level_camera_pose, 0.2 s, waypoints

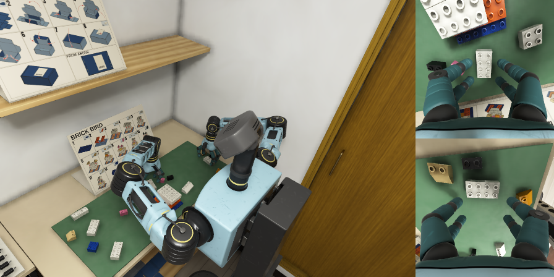R 132 966 1127, 0 100 -1, 74 -1 -67, 73, tips 19 -44 131, 19 45 131, -19 44 131, -19 -44 131. L -141 967 925, 0 100 0, -83 0 -55, 41, tips 18 28 131, 19 -28 131, -19 -28 131, -19 28 131. Base. Camera 1027, 8 59 80, 99 -14 0
R533742532500600499574499433073t500500500i500500500m500500500r500500500 L465742481500600500417500445041t500500500i500500500m500500500r500500500 B500500500

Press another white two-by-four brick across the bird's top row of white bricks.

R534742534500600500571500429072 Li500499500r500499500
